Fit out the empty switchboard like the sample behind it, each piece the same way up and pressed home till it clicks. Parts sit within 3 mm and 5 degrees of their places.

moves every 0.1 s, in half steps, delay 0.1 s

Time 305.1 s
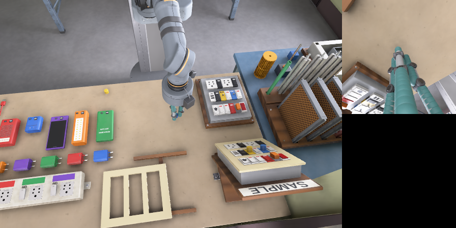C560 R509678358500600500401500487016e494587413

R604480544
R607482543
R605484543
R607484543500498500500
R606486545
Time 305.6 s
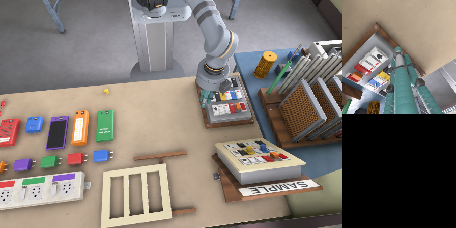C560 R538673370500600501401500486016e511585420

R606488545
R603492542
R588500534500498498500
R564506526
R533504515
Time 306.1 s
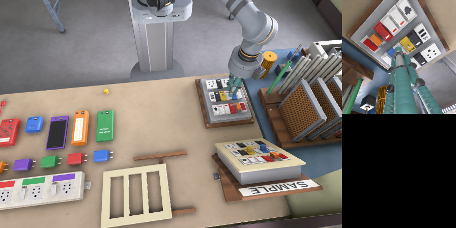C560 R563672380500600501401500485016e527589425

hold
hold
hold
hold
R499502498500500502500
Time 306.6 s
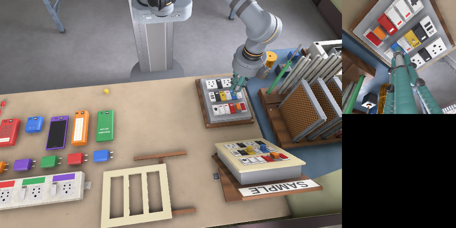C560 R564672380501600501401501485016e527589425

R499506498
R499508498
R500510500
R500512500
R500512500
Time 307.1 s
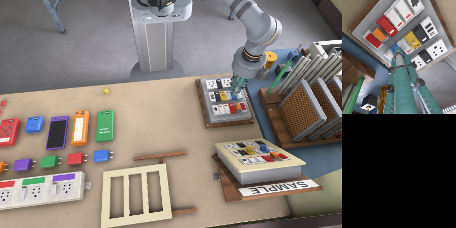C560 R564674380500600501401500485016e528590425

R500510500
hold
hold
hold
R500500500500500500510
R500502500500500500507
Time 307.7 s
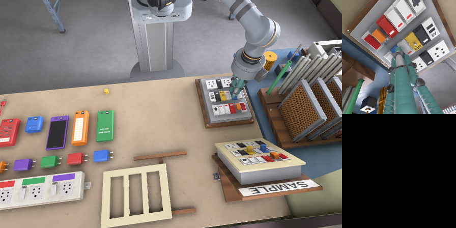C560 R564676380500600501401500485016e528590425

hold
hold
hold
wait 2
R500474500
R496454501500500500505
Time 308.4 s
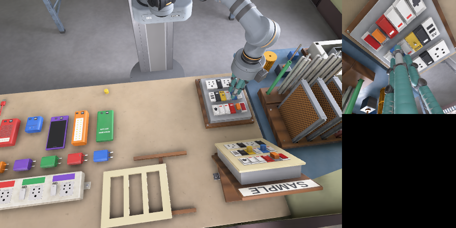C560 R564675380500600501401500485024e528590425

R470464503500504500500
R439488503500508500500
R404500503500510500500e425456504
R385500508500512500500
R376500510500514500500
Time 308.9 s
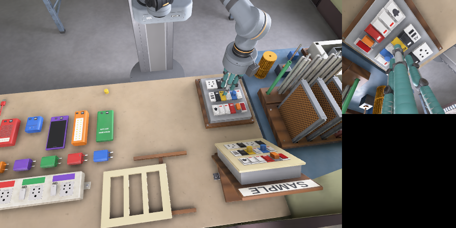C560 R549669381500600500400500490029e512579428

R375502512502516500500
R376504510502514500500
R372506509502514500500
R374506510501514502500
R376506510501514502500
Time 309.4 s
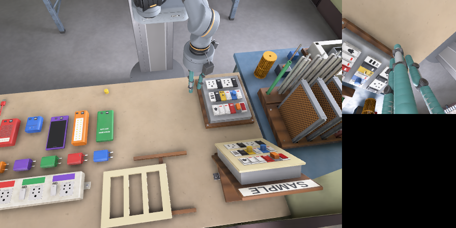C560 R514670384501600500400501504029e489569432

R376508510502514500500
R374508510500516500500
R374510508500516502500
R376510508501514502500
R378512509502514500500
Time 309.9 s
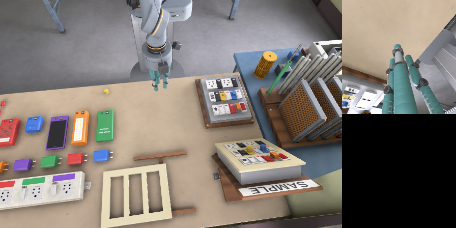C560 R480673387500600500402500518029e470566436

R376514510500514500500
R374514510500514502500
R376514508500514502500
R378514509500514500500
R380514509500514500500
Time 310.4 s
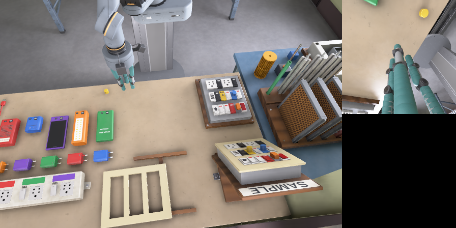C560 R446676390500600500405500531029e450567437

R399514508500512502500
R427514504500510502500
R463508501
hold
hold
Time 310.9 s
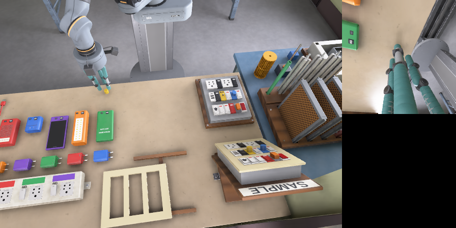C560 R426680392501600500408501539029e441569436

hold
hold
R500500500
R500508500
R500522498
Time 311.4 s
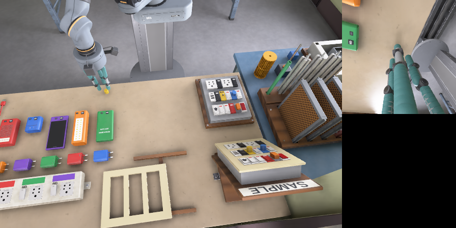C560 R426680392500600500408500539029e441569436

R502532499502500500500
R502536500
R500528500
R500516500
R500508500498500500484
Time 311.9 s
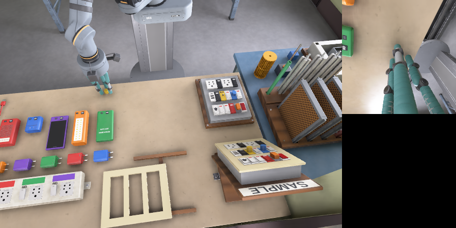C560 R427688392500600501408500539029e440573432

R500504500
hold
hold
hold
hold
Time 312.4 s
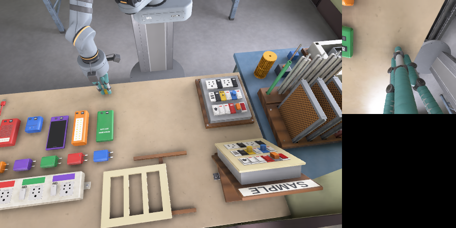C560 R427688392500600500408500539017e440573432

R500502500500500500495
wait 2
R500488500
R506478501
R530474497
R559480494
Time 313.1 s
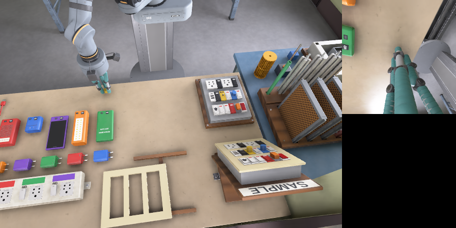C560 R428685392500600500408500539017e442571434

R593482490
R616482490
R626480490502500500500e570490499
R627482488
R627482488
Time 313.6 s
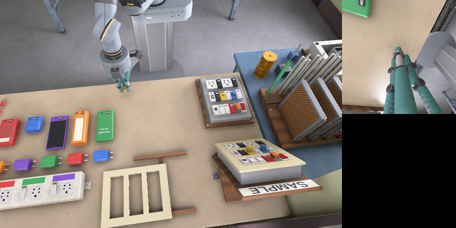C560 R456680389499600500408499539017e460568433

R627484488
R627484488
R627484488
R627486488
R627488488
